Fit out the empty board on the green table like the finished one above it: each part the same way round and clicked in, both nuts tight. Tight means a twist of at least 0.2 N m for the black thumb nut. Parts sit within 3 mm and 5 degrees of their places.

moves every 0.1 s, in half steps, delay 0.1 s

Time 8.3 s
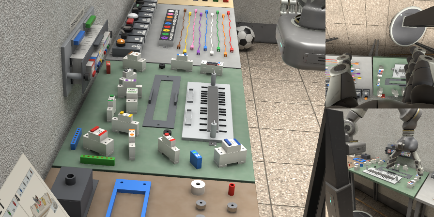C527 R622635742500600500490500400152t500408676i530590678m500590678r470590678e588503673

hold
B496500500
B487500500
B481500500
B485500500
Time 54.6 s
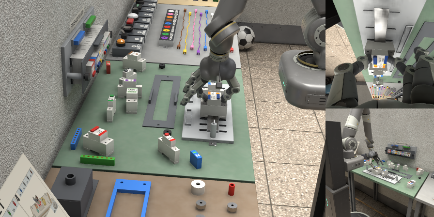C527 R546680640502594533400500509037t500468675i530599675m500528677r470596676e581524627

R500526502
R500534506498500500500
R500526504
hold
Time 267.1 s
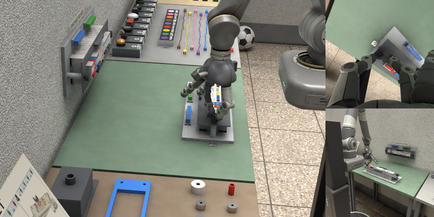C527 R544677609500600500445500584014t500479676i530625657m500516677r470619662e591521618

R500500500500460500500
R498498500502418500500
R498498500502398500500
R500500500500394500500
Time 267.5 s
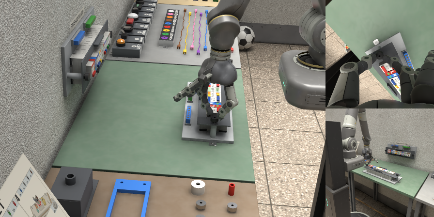C527 R543676608500600501411499545016t500479676i530625657m500518678r470619662e591521620

R500500500500394500500
R500500500500394500500
R500500498500394498500e493502524
R500500500500394498500
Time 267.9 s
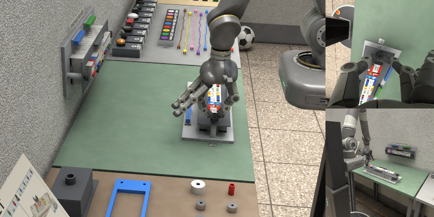C527 R543676608499600500403500474016t500479676i530625657m500518678r470619662e590521622

R500500502500394500500
R502500500500394500500
R502500498500394500500
R500500500500394498500
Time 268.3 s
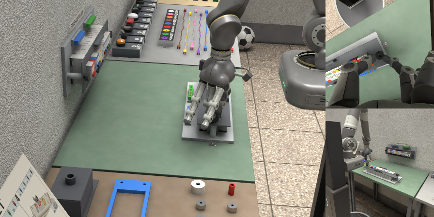C527 R544676608499600500454500411016t500479676i530625657m500518678r470619662e589521627

R500500502500394498500r500503497
R500500500500392500500
R502500500500390500500r500506495
R502500500500390500500
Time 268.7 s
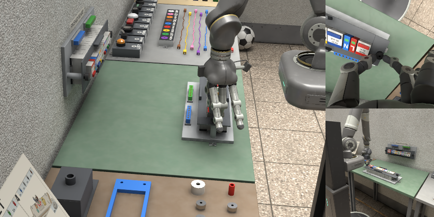C527 R544676608500600500536500407016t500479676i530625657m500518678r470617663e588522632

R500502502500388500500r500508493
R500504502500388500500r500503497
R500506500500408500500
R500512500
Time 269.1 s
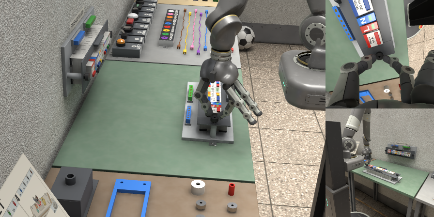C527 R544677608500600500596500472016t500479676i530625657m500518678r470624657e586524639

R500514500500512500500
R500508498500564500500
R500506498500598500500t500501500
R500506500500610500500m500499500
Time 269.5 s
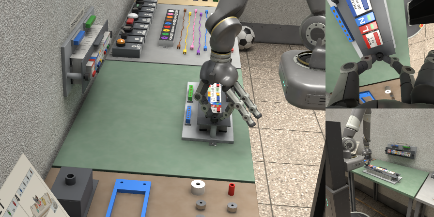C527 R544678608500600500579500438016t500479676i530625657m500519678r470625657e585524636

R500506500500612500500
R500506500500612500500
R500506500500612500500
R500506500500612500500
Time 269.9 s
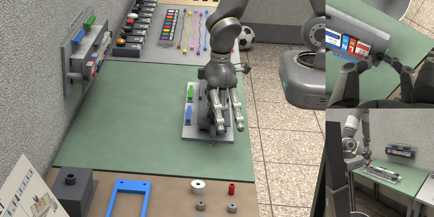C527 R544678608500600501516501401016t500479676i530625657m500519678r470625657e586523631

R498506500498610500500t500501500
R498506500498610500500m500498501
R500506500500610500500
R500506500500610500500m500497500
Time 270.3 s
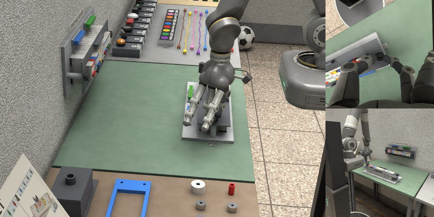C527 R544678608500600500437500422016t500479676i530625657m500519678r470625657e587522626

R500506502500612500500
R500506502500612500500
R500506502500610500500
R500506502500610500500
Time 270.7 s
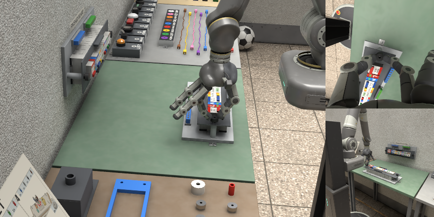C527 R543678608500600500400500495016t500479676i530625657m500519678r470625657e588522622

R500506502500612500500t500502500
R500506502500612500500m500496499
R502502502500598502500
R502494502502562502500
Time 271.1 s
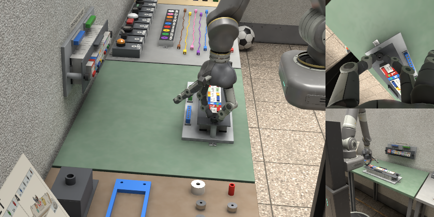C527 R543678608500600500429500570016t500479676i530625657m500519678r470625657e588522618

R502490500500532500500
R500494500t500502499
Rt500500499m500499500
Rt500499500m500502500
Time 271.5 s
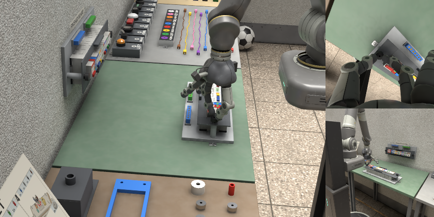C527 R544677609500600500446500584011t500481676i530625657m500516678r470625657e591521617

hold
R500498500502484500500
R500498500502442500500
R500498498500406498500
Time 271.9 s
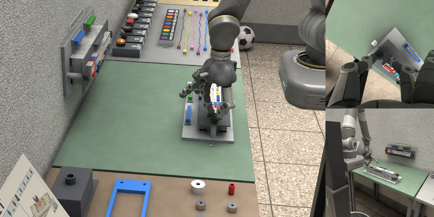C527 R543677608499600501436499577014t500480676i530625657m500517678r470625657e591521617

R500498500500394498500
R498500500500394500500
R500500500500394500500
R500500500500394498500
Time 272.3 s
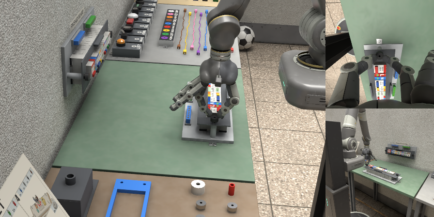C527 R543676608500600501400500496014t500480676i530625657m500518678r470625657e590521620

R500500500500394498500
R500500500500394500500
R500500500500394500500
R500500500500394500500
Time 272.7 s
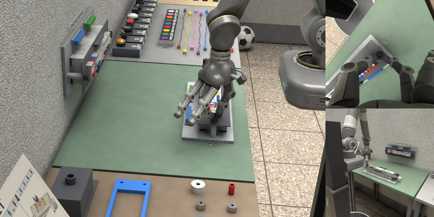C527 R543676608500600501435500424014t500480676i530625657m500518678r470625657e590521624

R500500500500396498500
R502500500500394498500
R502500500500394500500
R502500502500396500500e493502526
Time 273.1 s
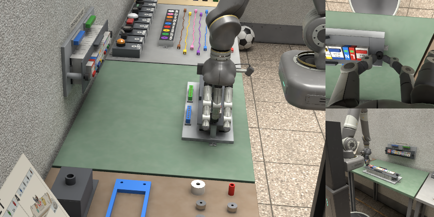C527 R544676608500600501502501400014t500480676i530625657m500518678r470625657e589521626

R500500502500394498500
R500500502500394498500
R500502500500394500500
R502504500500392500500
